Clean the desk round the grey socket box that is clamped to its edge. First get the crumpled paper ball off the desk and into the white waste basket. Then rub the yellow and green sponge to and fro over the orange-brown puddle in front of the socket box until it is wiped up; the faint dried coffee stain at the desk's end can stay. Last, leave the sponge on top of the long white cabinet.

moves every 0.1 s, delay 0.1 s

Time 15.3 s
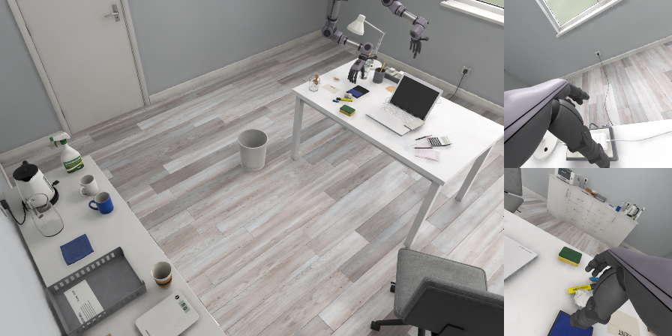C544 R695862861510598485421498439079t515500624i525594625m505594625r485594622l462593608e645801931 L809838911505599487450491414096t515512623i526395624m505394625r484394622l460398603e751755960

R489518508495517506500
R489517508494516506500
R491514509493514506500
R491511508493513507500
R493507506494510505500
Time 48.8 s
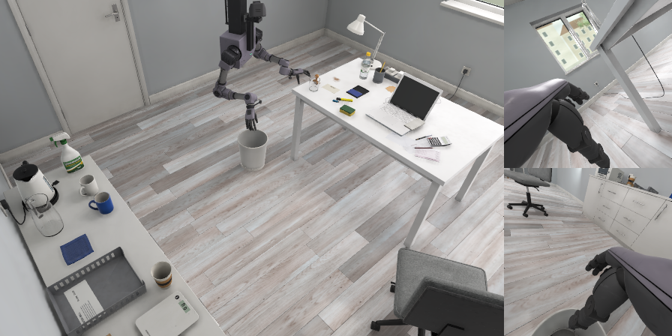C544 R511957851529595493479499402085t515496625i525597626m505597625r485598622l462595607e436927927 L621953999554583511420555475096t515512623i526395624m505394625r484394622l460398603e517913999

R500479500e499478500 L500479500e500478500
R500479500e499478500 L500479500e500479500
R500478500e500479500 L500478500e500479501
R500478500e500478500 L500478500e500478500
R500478500e500478500 L500478500e500478500
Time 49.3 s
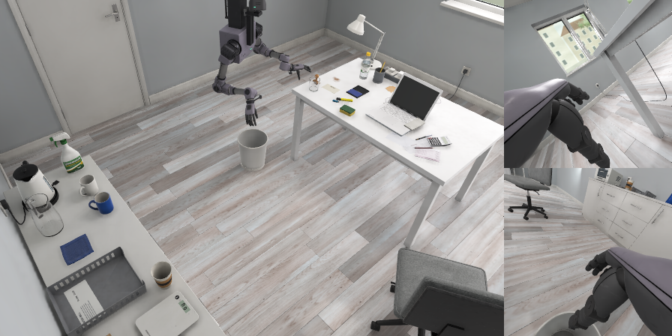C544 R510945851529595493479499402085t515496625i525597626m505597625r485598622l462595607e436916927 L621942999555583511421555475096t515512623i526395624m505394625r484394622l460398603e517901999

R500479500e499478500 L500479500e500479500
R500479500e499478500 L500479500e500479499
R500479500e500478500 L500479500e500479500
R500479500e500478500 L500479500e500479500
R500478500e500478500 L500478500e500478500
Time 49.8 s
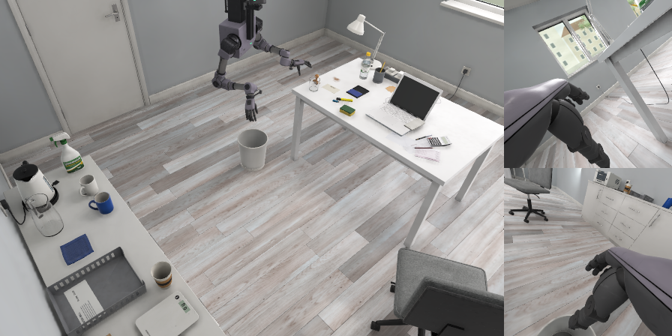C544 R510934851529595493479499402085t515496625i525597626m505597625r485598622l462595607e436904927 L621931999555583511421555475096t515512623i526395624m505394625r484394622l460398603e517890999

R500478500e500478500 L500478500e500478500
R500479500e500478500 L500479500e500478500
R500479500e499478500 L500479500e500479500
R500478500e500478500 L500478500e500478500
R500478500e500478500 L500478500e500478500
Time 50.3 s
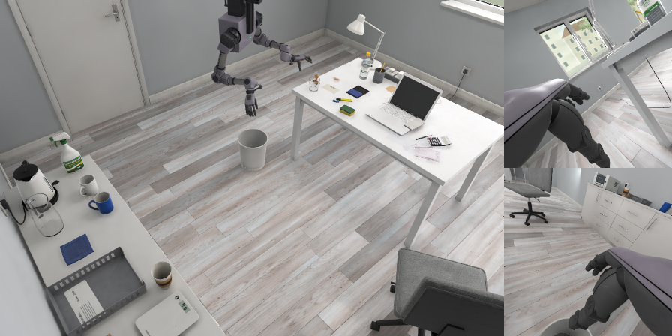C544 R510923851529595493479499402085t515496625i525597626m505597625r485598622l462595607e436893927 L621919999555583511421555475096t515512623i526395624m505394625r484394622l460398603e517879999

R500478500e500478500 L500478500e500478500
R500479500e500478500 L500479500e500479500
R500478500e500478500 L500479500e500478500
R500480500e499478500 L500480500e499479499
R500481500e499477500 L500481500e498480498
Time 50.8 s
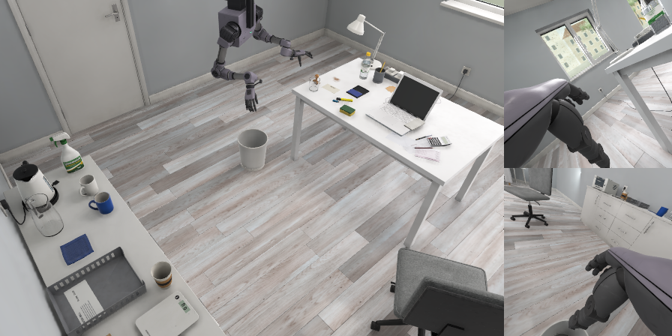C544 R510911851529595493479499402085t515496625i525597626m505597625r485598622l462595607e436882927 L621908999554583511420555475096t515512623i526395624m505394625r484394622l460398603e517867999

R500486500e498479500 L500485500e497483497
R500489500e499486500 L500489500e498488498
R500494500e499493500 L500494500e500494499
L500498500
hold
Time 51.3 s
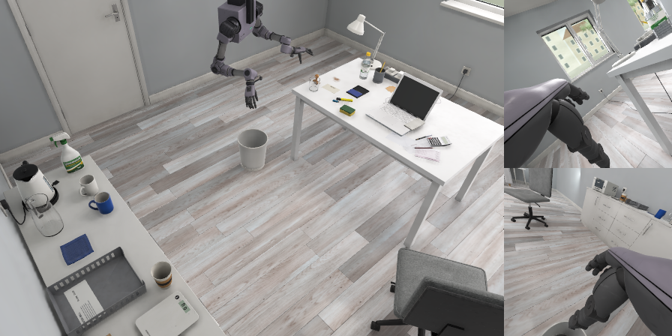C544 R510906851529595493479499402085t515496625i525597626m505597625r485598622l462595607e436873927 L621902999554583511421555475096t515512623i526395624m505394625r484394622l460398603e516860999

hold
hold
L500498500
R500496500e500497500 L500496500e500496501
R500492500e500492500 L500492500e500492500
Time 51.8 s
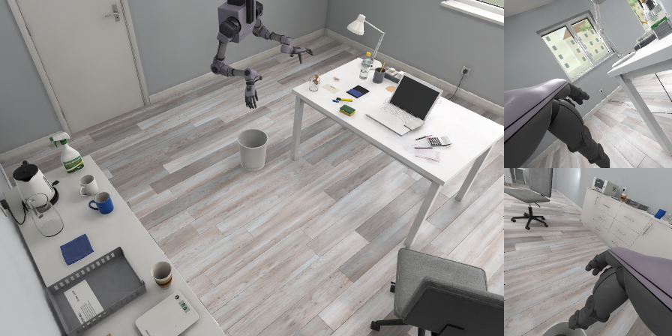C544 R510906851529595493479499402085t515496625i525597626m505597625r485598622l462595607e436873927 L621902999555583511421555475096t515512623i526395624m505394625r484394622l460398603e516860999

R500488500e500488500 L500488500e500488500
R500484500e500484500 L500484500e500484500
R500480500e500480500 L500480500e500480500
R500477500e500478500 L500477500e501477501
R500473500e501478500 L500474500e502476503
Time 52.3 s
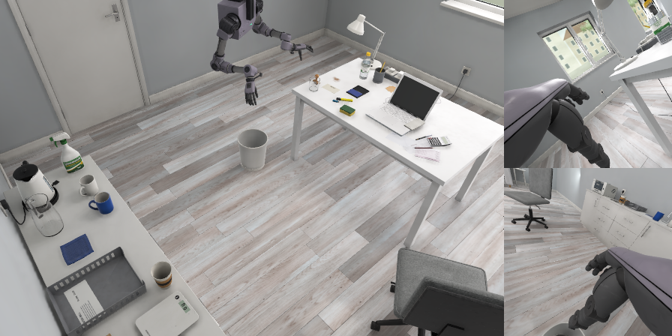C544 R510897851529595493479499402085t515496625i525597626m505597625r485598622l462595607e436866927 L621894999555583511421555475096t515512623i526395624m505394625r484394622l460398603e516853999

R500473500e501479500 L500473500e502476503
R501476500e500479500 L500476500e501477501
R500479500e500478500 L500479500e500479500
R500479500e499478500 L500479500e500479499
R500478500e499478500 L500478500e500478500
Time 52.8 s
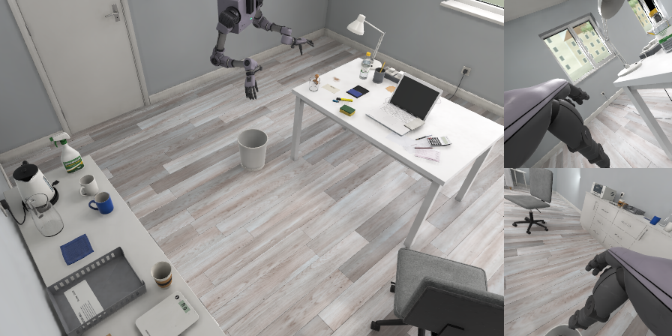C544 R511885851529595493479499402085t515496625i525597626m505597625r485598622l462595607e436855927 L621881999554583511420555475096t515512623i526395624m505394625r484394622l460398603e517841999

R500478500e500478500 L500478500e500478500
R500479500e499478500 L500479500e500478500
R500479500e499478500 L500478500e500478500
R500477500e500478500 L500477500e501477500
R500478500e500478500 L500478500e500478500
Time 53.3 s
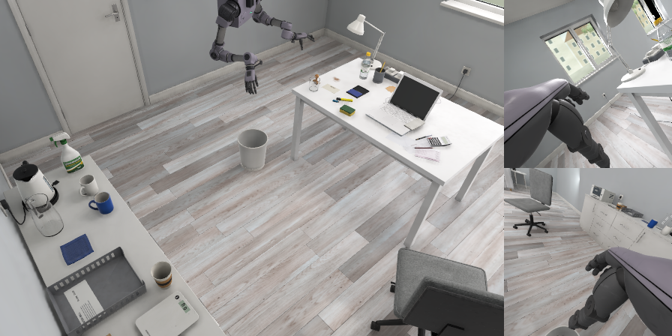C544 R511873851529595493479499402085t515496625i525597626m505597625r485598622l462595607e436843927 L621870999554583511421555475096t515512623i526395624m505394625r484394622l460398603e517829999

R500477500e500478500 L500477500e500478500
R500479500e499478500 L500479500e500479500
R500477500e500478500 L500477500e501478500
R500479500e499478500 L500479500e500479500
R500478500e500478500 L500478500e500479500
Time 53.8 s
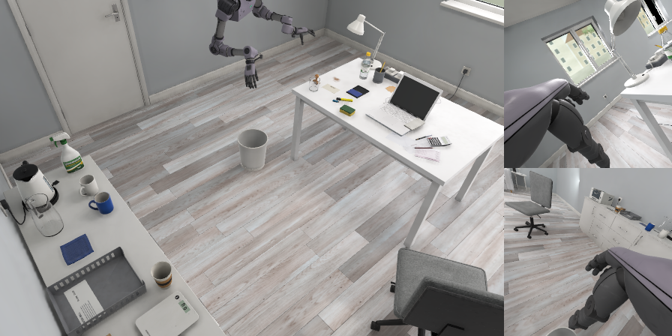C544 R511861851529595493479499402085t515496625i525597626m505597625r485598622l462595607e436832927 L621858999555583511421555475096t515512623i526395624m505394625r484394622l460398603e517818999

R500479500e499478500 L500479500e500479499
R500480500e500479500 L500479500e500479500
R500479500e500478500 L500478500e500479500
R500479500e500478500 L500479500e500479500
R500478500e500478500 L500479500e500479500
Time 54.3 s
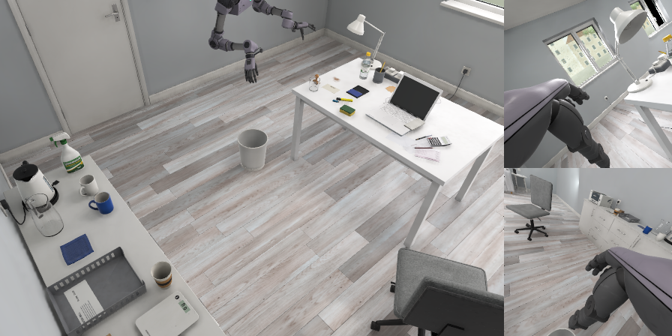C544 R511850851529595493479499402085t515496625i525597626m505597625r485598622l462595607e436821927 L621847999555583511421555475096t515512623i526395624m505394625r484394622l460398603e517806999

R500478500e499478500 L500479500e500479499
R500478500e500478500 L500478500e500478500
R500478500e500478500 L500478500e500478500
R500478500e500478500 L500478500e500478500
R500479500e500478500 L500479500e500479500
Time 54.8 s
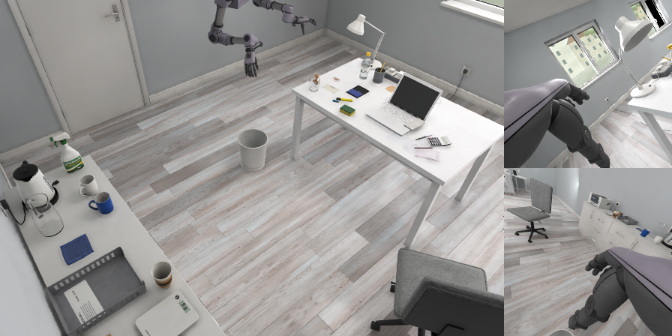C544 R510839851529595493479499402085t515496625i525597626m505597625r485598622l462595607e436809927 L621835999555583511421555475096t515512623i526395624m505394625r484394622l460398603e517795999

R500481500e499479500 L500481500e499480499
R500484500e498478500 L500484500e498482497
R500488500e498482500 L500488500e498486497
R500493500e499490500 L500493500e499492498
hold
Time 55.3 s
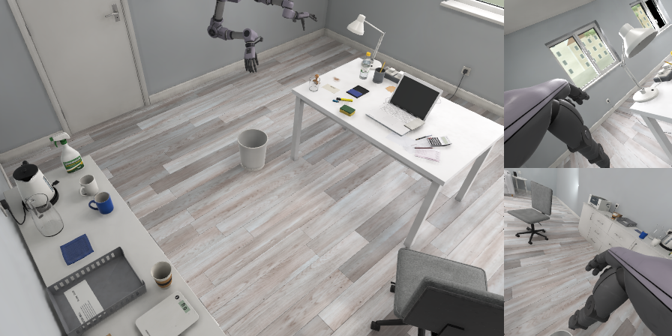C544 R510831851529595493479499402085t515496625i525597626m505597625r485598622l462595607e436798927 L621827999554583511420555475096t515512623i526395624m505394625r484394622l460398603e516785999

hold
hold
B503501501
B511504502
B522507505
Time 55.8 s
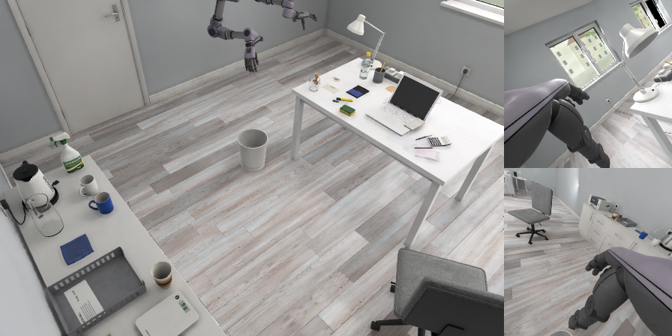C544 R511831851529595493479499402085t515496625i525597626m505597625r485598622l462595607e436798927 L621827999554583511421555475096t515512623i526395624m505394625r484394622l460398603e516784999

B534511507
B544515510
B553518512
B559520513
B562521514
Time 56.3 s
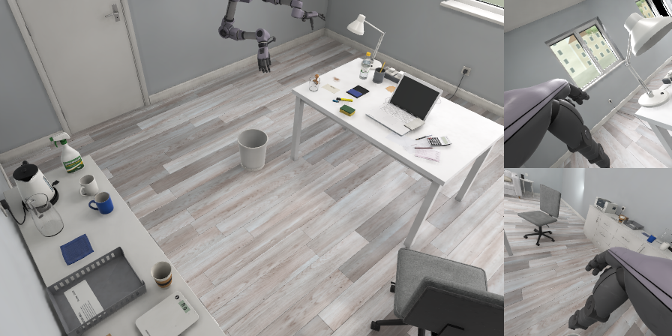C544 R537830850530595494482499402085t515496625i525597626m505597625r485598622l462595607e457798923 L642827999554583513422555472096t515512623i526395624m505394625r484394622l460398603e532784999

B564521514
B565522515
B562521514
B560520513
B554517512
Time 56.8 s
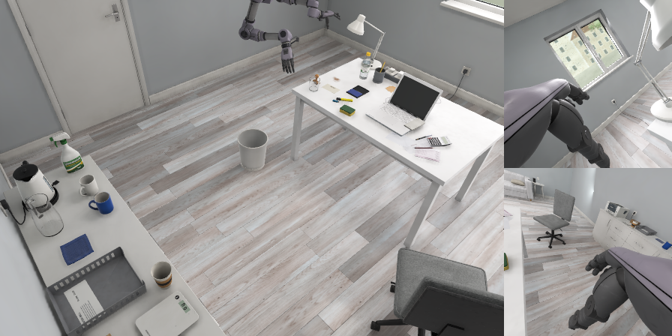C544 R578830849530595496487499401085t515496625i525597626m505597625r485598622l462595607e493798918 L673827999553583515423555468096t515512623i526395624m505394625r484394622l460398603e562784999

B545515510
B536512508
B525508505
B513504503
B506502502
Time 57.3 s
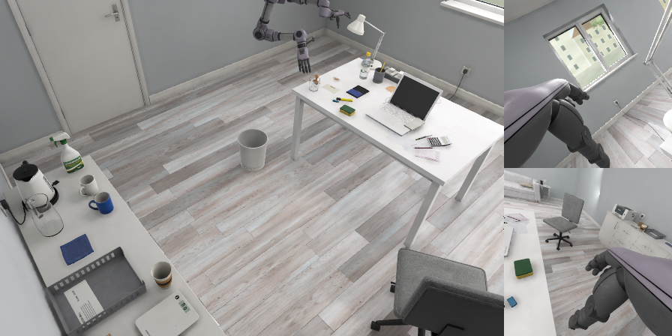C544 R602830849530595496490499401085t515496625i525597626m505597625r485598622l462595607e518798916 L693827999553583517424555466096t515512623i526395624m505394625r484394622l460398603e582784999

B509502502
B520504504
B534507507
B545509510
B553511511
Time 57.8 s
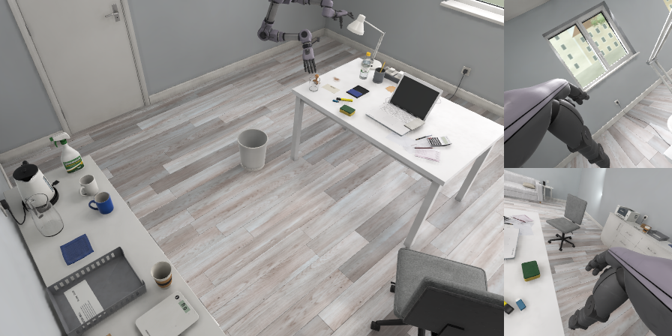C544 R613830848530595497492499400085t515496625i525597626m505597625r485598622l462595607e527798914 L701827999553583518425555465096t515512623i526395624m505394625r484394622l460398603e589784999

B560512513
B565513514
B566514514
B566514514
B565513514
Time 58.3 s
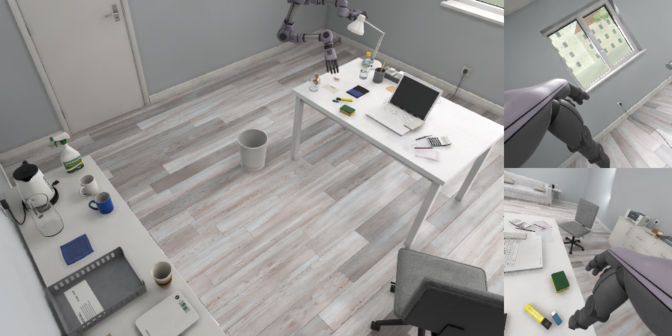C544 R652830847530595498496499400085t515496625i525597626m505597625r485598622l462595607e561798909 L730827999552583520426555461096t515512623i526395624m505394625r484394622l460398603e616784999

B562512513
B557512512
B547510510
B538508508
B528505506
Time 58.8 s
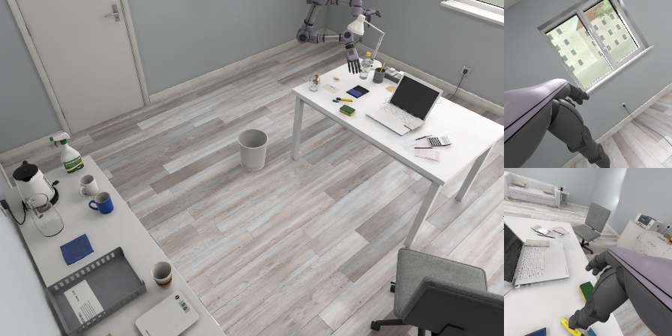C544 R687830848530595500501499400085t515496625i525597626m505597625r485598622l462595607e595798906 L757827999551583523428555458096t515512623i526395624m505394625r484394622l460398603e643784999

B517503503
hold
hold
hold
hold
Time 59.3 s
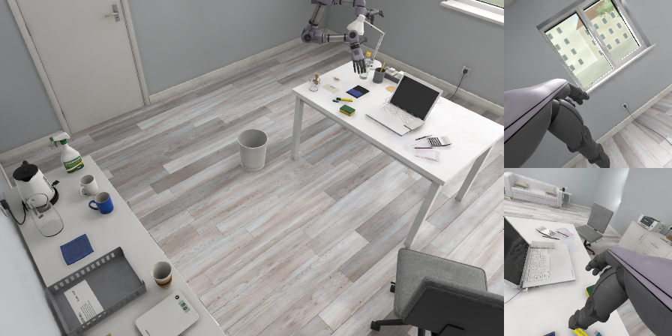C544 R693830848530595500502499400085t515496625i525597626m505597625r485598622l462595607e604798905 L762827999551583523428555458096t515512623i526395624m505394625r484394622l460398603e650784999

hold
hold
R499506498501502500500
R498513496501505500500
R496523492502509501500
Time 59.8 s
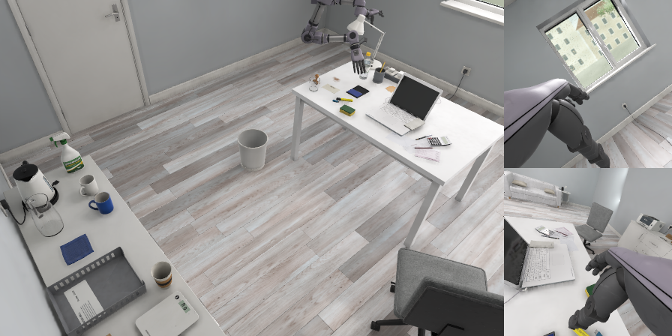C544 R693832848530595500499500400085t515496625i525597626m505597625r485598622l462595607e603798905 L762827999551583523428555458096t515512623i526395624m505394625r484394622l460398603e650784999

R494530489503513501500
R491536485503516501500
R488537483502517501500
R486535482501517501500
R485533481500517501500
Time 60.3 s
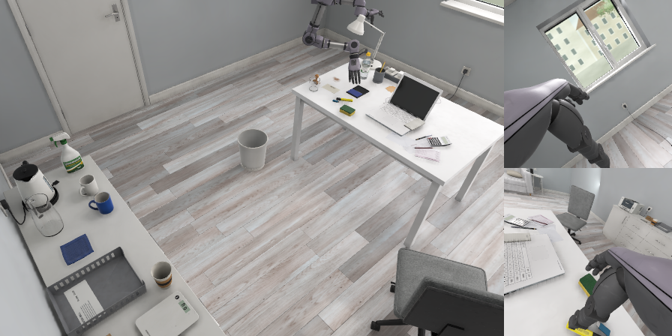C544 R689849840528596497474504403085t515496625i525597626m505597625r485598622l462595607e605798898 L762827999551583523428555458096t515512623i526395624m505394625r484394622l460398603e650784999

R483531480499517501500
R481528478497517501500
R479525477496517501500
R477524477496517501500
R478520479496516501500
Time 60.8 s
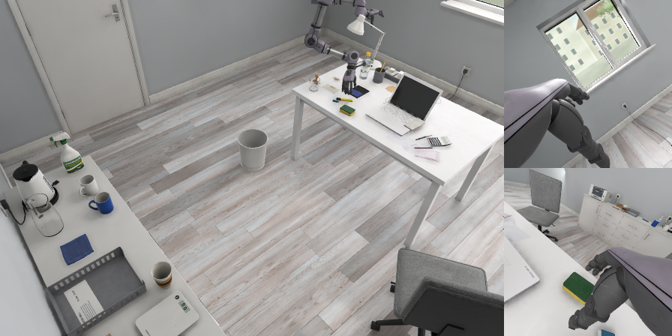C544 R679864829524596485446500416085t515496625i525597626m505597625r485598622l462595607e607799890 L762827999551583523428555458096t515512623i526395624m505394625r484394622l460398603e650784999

R480517480496514501500
R484512485496511500500
R489508490497507500500
R494504495
hold
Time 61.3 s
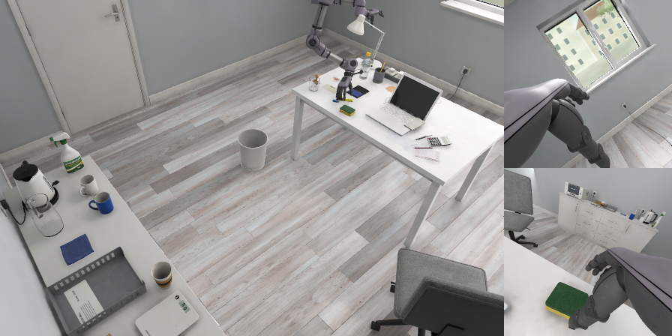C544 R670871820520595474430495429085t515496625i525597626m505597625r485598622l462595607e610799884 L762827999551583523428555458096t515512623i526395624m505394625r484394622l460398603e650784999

R500500500
hold
hold
hold
R501506499
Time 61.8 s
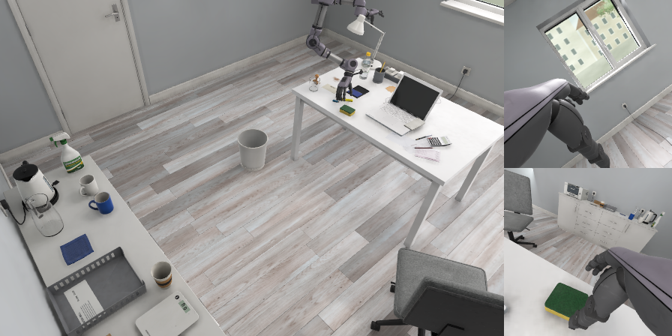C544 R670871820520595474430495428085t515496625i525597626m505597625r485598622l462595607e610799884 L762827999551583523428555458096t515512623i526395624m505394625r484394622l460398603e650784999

R503513497
R505521494
R507528492
R507531491
R507531492
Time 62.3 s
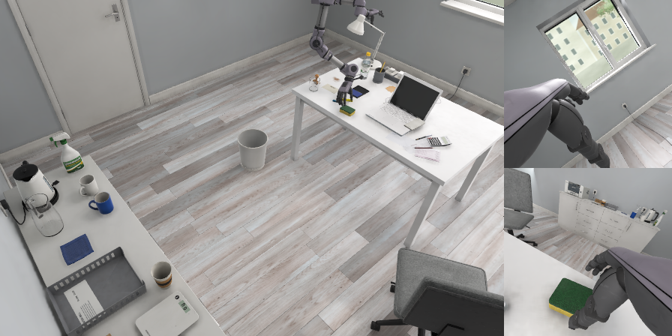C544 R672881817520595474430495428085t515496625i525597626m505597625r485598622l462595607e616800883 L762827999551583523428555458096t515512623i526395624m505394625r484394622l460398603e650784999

R506527493
R505523494
R504518495
R503514496
R502508497
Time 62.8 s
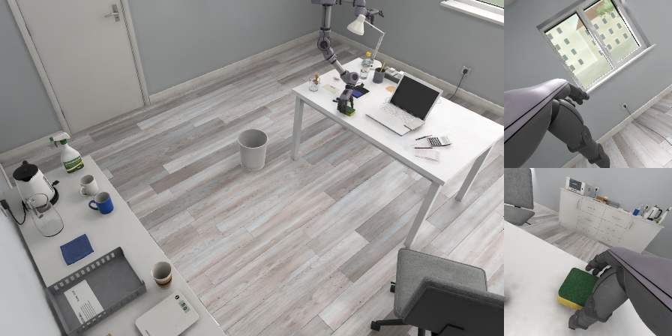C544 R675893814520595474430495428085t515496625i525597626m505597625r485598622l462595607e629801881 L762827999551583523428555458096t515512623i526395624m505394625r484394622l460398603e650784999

R500503499
hold
Rt500501500m500498500r500499500l500499501
Rt500504500i500496500m500495500r500496500l501496502
Rt500508500i499493500m500491500r501492500l502493503
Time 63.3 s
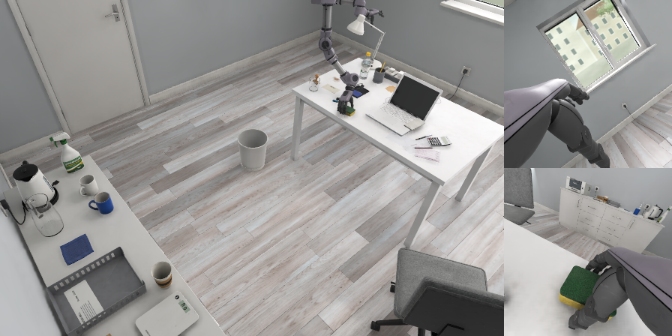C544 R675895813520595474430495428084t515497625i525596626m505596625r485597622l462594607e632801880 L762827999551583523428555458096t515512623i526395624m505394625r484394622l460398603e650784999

Rt500510500i499490500m500490500r501490500l502492502
Rt500510500i499490500m500489500r501489500l502491501
Rt500510500i499490500m500489500r501489500l502491500
Rt500510500i499490500m500489500r501489500l502492499
Rt500510500i499490500m500495500r501494500l502493499
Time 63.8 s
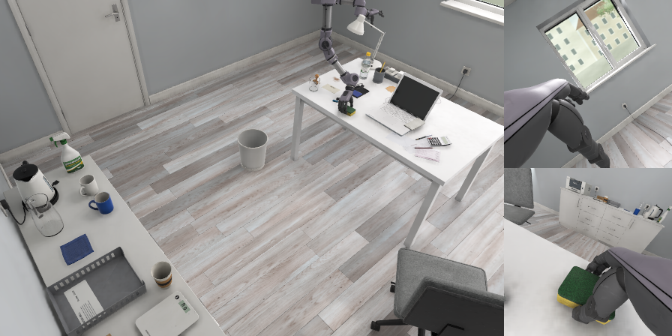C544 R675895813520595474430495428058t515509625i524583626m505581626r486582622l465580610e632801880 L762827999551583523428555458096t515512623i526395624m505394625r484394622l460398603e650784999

Rt500498500i500495500m500495500r500495500l501497500
Ri499494500m500495500r500495500l501497500
Rt500505499i500496499m500497499r501494500l501496500
Rt500516499i499493499m500497499
R500499500t501522498i499491498m500497499
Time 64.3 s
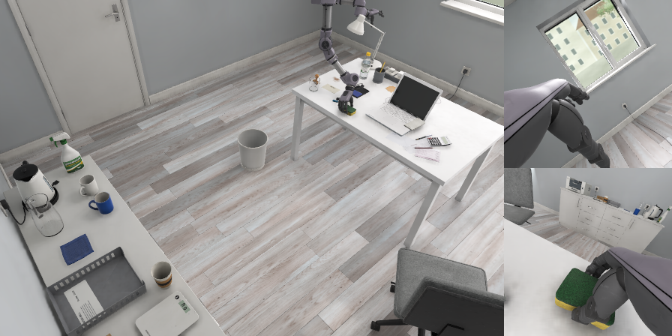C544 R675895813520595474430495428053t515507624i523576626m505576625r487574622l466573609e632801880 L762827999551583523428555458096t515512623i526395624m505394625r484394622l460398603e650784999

R500491500t501521498i499490498m500495499r500496499l501497500
R500482500t501518497i499490498m500493499r501494499l501496500
R500470499t500516497i499490498m500493499r501493499l501495500
R501461501t500515497i499490498m500494499r501493500l501495500
R506457507502496500500t500512498i499492499m500495499r501494500l501495500
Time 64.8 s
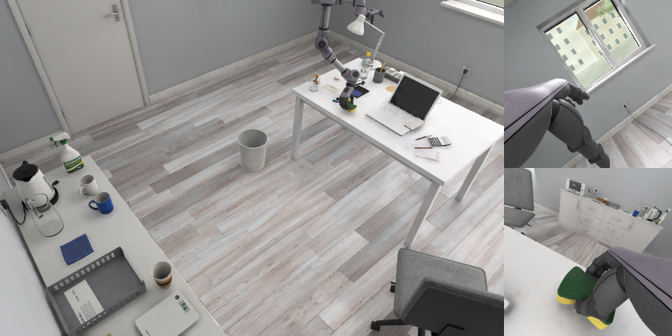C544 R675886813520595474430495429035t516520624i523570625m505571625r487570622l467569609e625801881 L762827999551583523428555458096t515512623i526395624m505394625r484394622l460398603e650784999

R513458515503491500500t500509499i500494500m500496500
R519465523504486500500t499506500i500496500m500497500r500495499
R523472529505484500500t499505500l501497500
R524474532504482499500t499505500m500498500r500495499
R522471531503481499500t499506499i500497499
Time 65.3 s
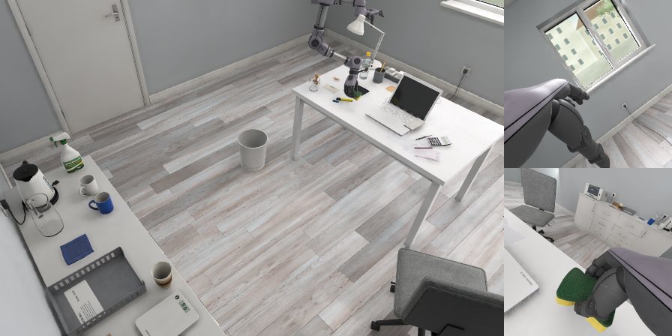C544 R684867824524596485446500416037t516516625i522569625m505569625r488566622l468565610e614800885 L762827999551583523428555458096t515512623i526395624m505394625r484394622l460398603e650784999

R518468530503481499500t500506500
R516463528502481499500t500506500i500497500
R513460526500481499500
R510457526499481499500t499507499i500497500m500499500
R507455523498482499500
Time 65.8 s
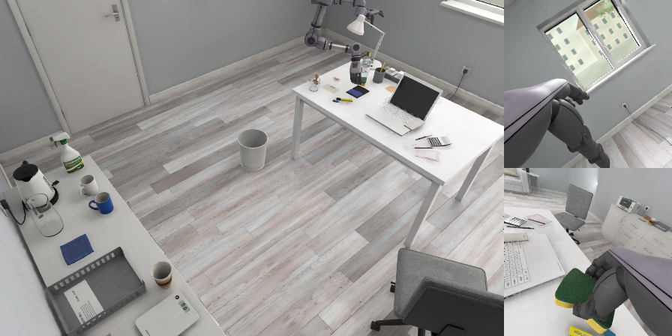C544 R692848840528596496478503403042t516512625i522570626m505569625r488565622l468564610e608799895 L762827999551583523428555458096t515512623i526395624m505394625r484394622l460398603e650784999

R503456520498483499500
R501465514498487499500
R500476509498492499500
R500488504499496499500
hold
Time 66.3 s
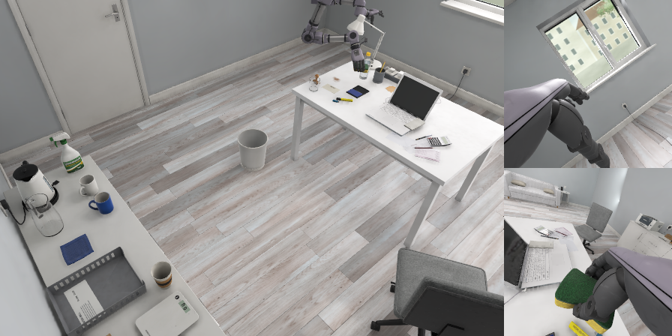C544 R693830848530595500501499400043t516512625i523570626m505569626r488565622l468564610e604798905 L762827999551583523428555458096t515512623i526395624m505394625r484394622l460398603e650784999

hold
hold
B500500501
B501499508
B505499522
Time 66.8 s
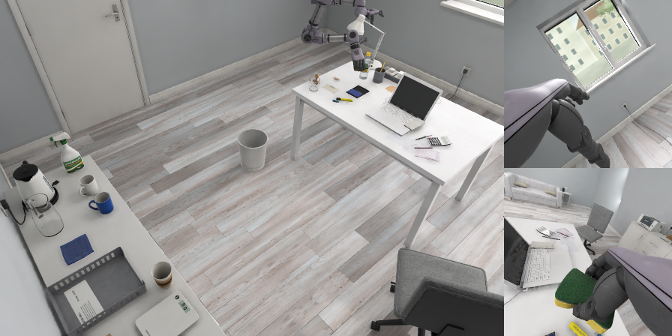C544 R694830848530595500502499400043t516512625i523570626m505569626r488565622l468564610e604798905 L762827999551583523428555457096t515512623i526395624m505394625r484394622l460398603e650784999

B509498539
B513497553
B515497563
B517497571
B517497573
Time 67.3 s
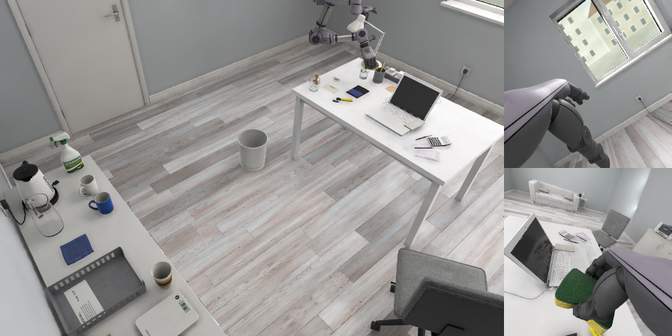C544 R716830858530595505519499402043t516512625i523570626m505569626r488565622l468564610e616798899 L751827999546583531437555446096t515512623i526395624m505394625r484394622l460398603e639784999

B516496570
B515496564
B513497556
B510498543
B506499527
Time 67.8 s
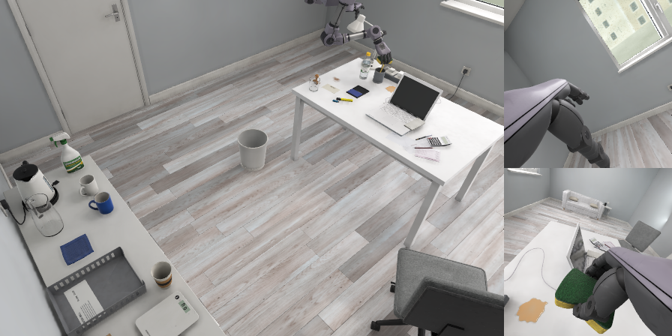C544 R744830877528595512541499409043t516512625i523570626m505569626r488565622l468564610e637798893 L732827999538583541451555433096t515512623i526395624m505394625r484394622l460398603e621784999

B502500510
hold
hold
hold
hold
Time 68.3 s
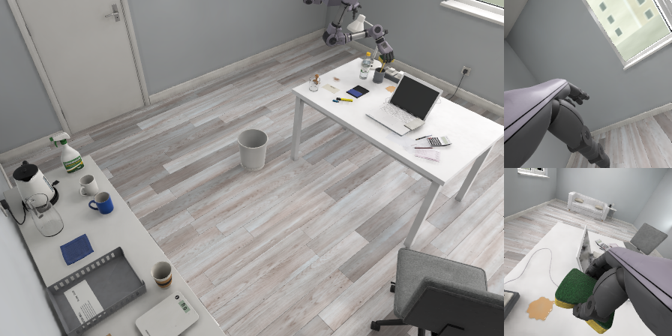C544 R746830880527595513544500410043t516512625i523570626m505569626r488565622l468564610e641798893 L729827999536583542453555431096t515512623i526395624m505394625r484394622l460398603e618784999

hold
R502504502500497500500
R505510504500494501500
R510517507500490502500
R514523510501486502500
